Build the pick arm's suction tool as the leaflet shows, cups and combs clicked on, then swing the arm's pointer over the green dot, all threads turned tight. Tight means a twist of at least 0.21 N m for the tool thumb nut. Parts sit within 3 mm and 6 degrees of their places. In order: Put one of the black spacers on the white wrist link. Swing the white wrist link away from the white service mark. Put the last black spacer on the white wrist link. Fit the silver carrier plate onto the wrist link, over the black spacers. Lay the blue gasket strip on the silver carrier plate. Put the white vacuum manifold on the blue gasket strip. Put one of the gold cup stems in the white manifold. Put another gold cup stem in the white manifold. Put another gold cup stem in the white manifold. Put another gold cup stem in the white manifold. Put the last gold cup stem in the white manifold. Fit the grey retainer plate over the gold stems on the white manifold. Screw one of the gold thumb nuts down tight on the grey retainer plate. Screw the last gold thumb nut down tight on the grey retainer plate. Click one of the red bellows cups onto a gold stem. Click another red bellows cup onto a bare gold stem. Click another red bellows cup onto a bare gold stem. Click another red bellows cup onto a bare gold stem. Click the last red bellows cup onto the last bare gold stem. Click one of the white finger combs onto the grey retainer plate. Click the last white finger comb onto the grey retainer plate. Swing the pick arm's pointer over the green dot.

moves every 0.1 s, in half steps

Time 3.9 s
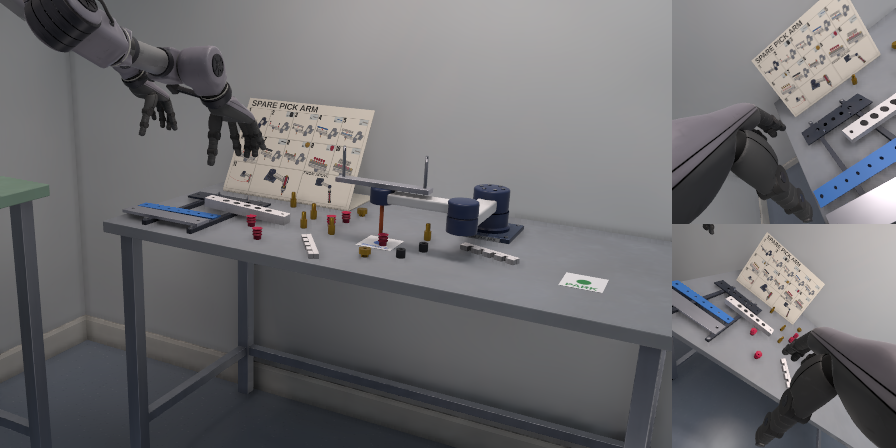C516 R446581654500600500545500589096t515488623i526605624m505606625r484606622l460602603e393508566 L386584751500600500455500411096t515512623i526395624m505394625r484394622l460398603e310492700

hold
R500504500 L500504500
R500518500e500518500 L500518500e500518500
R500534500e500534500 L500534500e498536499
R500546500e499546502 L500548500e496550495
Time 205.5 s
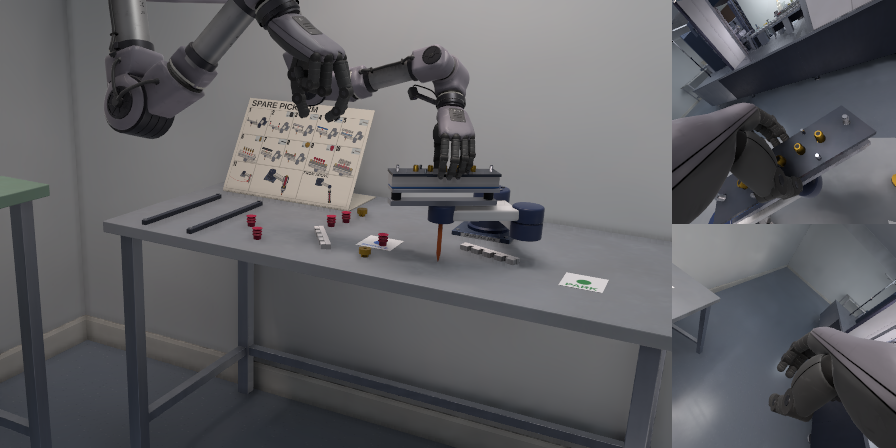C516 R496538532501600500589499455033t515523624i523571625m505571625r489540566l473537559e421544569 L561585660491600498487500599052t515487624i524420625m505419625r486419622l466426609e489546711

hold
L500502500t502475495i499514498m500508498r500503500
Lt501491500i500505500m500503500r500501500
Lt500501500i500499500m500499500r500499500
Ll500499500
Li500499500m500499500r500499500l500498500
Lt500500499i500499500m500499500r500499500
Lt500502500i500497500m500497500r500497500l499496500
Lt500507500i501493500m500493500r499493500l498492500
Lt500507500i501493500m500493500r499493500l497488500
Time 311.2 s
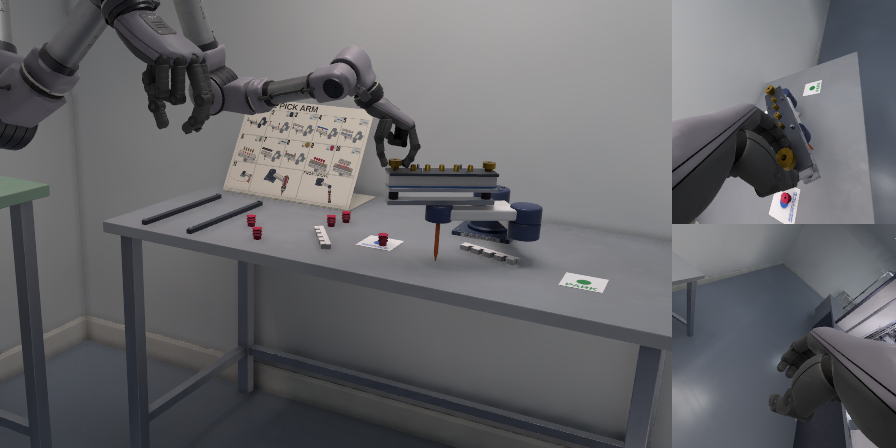C516 R452538498501600500589499454033t515523624i523571625m505571625r489540566l473537559e377545536 L535581657499600499405499470032t515476624i523429625m505430625r489460566l473462559e436549676

L503500499503400499500t500499500i500502500m500502500
L503498499502400501500t500496500i500505500m500505500
L502498501503408502500m500505500
L502498501504436500500t500497500i500505500m500505500
L500498500503472499500t501500500i500501500m500501500
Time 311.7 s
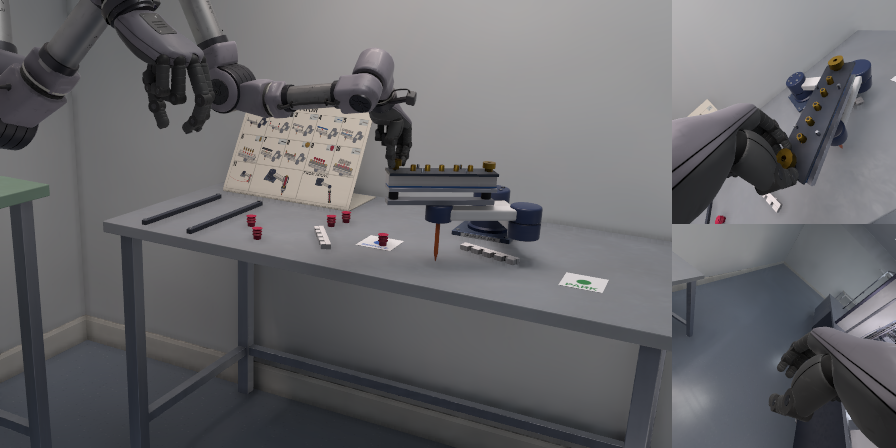C516 R452538498501600500589499454033t515523624i523571625m505571625r489540566l473537559e377545536 L536581657500600500457500410024t515474624i522434625m505434626r489460566l473462559e447545658

L498500499502496501500t501492498i500503499m500503498r500500499l500500499
L500500500501512503500t501484496i500507498m500507497r500500497l500500497
L500500500499546502500t501480494i499509497m500509496
L500500500500582500500i499509497r500500497l500500498
L497500501500598500500t502481494i499510497m500510496r500500497l500500498
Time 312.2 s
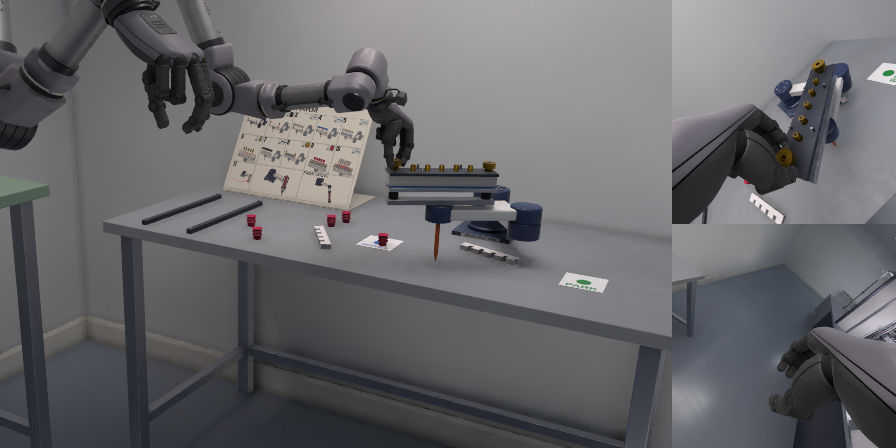C516 R452538498501600500589499454033t515523624i523571625m505571625r489540566l473537559e377544535 L536581657499600500439499421020t515471624i522436625m505436625r489460563l473462556e442548663

L497498501500602500500l500500498
L497500501498602499500r500500497l500500498
L497500501498600499500l500499498
L497498501498600499500t501481494r500499497l500499498
L497500501497600501500
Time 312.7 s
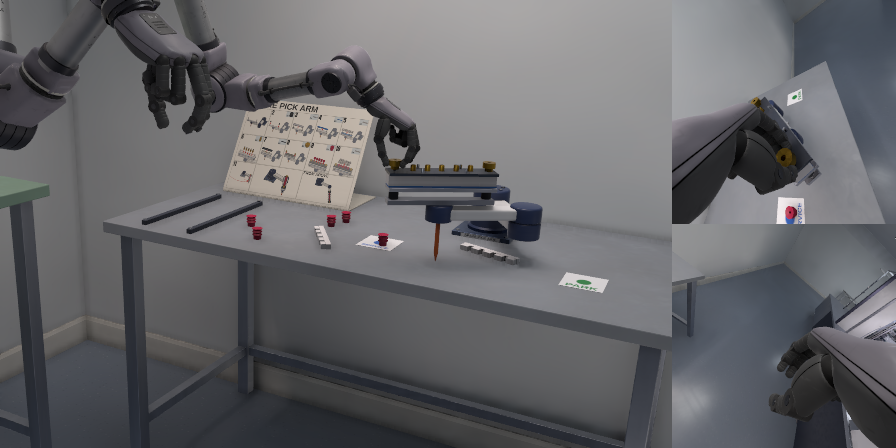C516 R452538498501600500589500454033t515523624i523571625m505571625r489540566l473537559e377544535 L535581657500600501401500513020t515471624i522436625m505436625r488459559l473462553e436548687

L499500502497602501500
L498500503497602501500r500499498l500499499
L498500503497600501500
L499500502499600502500
L499500502499600502500
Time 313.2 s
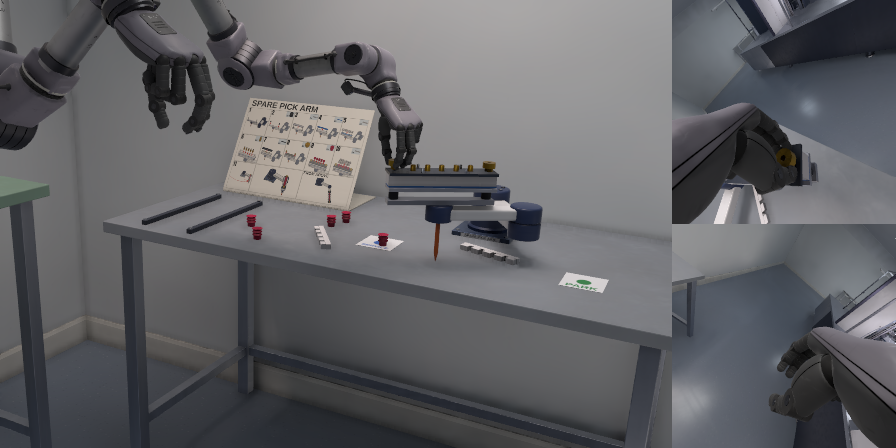C516 R452538498501600500589499454033t515523624i523571625m505571625r489540566l473537559e377544535 L535581658500600501453499588020t514471624i522437625m505436625r488458556l472461552e449536705

L501500503499600502500
L501500503499602502500
L501498503499596502500
L500498500498560503500
hold
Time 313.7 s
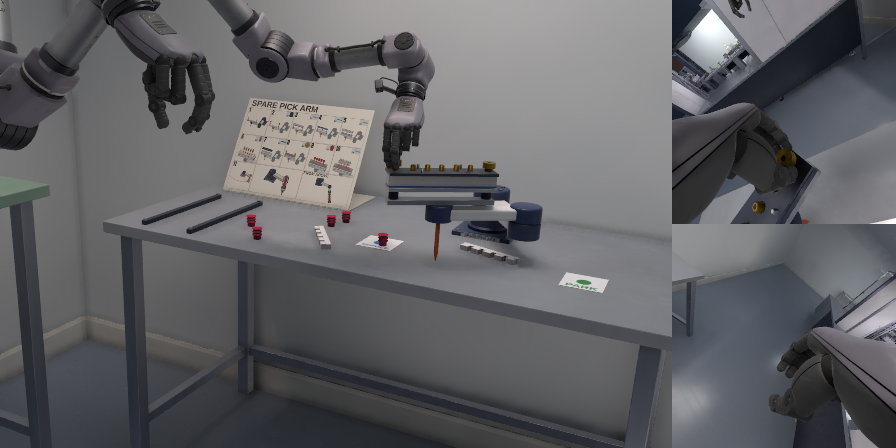C516 R452538498501600500589499454033t515523624i523571625m505571625r489540566l473537559e377545536 L535581658501600500530500596020t515471624i522437625m505436625r488458556l472461552e467531692

hold
hold
L500498500500502500500t502486496i499507498m500508497r500499500l500499499
Lt500495499i500502499m500503499l500500499
L500500500500494500500t500501500i500499500m500499500r500501500l500501500
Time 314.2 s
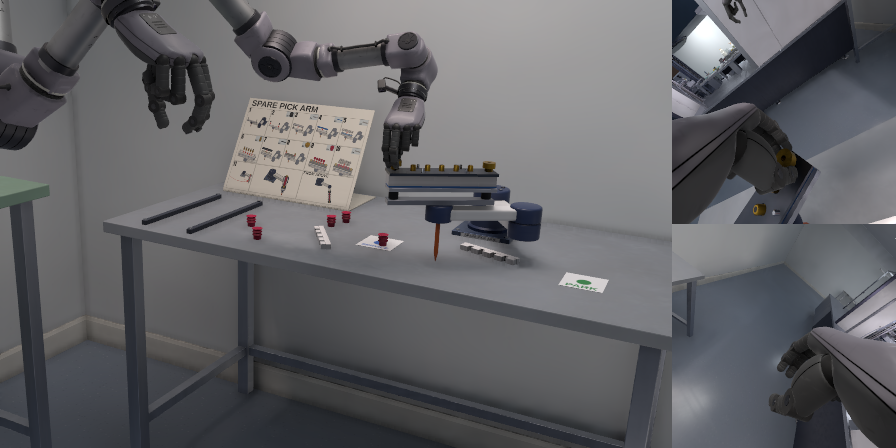C516 R452538498501600500589499454033t515523624i523571625m505571625r489540566l473537559e377544536 L535581658500600500534500594020t515471624i522436625m505436625r488457556l472460551e468530692

L500500500500478500500r500501500l500501501
L500500500500446500500i500499500m500499500
L498500499500416500500t500501500i500499500m500499500
L497500501500406500500t500503500i500497500m500497500
L500500500500402500500i500497500
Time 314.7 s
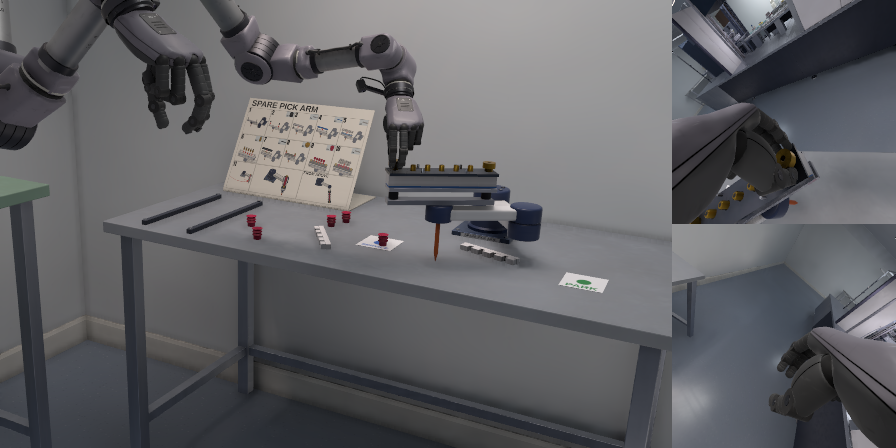C516 R451538498501600500589500454033t515523624i523571625m505571625r489540566l473537559e377544535 L534581658499600501479499598026t514474624i522433625m505432625r488458556l473461552e455534704

L501500498501400498500t500502500m500498499
L499500497499400497500m500499500r500500502l500500501
L500500496499400497500i500499500r500501505l500501504
L502500497501400498500t501501500i500499500r500502506l500501505
L502502497501400498500i500499500r500502506l500501505
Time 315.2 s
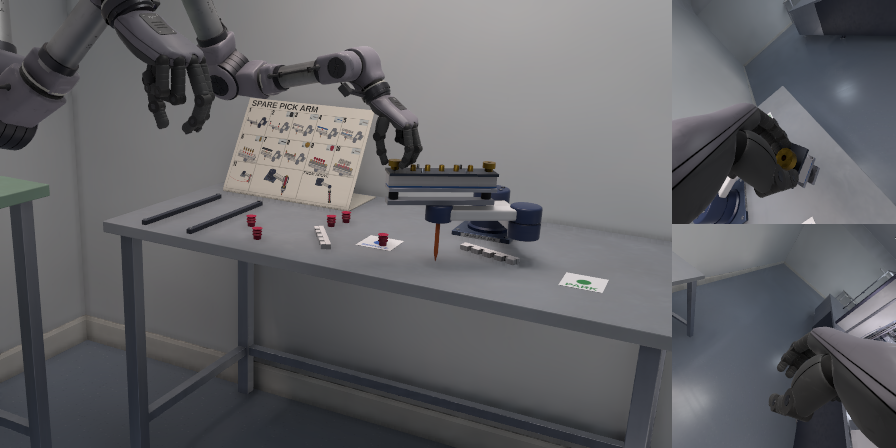C516 R452538498501600500589500454033t515523624i523571625m505571625r489540566l473537559e377544536 L535581657499600500409499542030t514476624i522431625m505430625r489459560l473462555e439544697

L501502498501400498500i500499500r500500505l500501504
L502500501503400499500m500499500
L503500499504402500500r500500502
L503500499504400500500
L501500498503400499500i500501500m500501500r500500501
